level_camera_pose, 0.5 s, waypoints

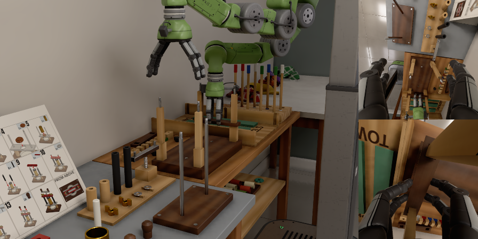R 128 433 1581, -1 100 0, -20 0 -98, 33, tips 19 -17 146, 18 31 146, -18 19 146, -18 -30 146. L -14 193 1209, 0 100 0, -92 0 39, 126, tips 18 74 147, 18 -74 147, -18 -74 147, -18 74 147. Base. Camera 1301, 0 26 96, 100 2 0
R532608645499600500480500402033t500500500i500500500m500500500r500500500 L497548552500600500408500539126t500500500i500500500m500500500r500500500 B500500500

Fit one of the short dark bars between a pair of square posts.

R532608645499600500481500402044t500492500i500506500m500508500r500494500 L496548552
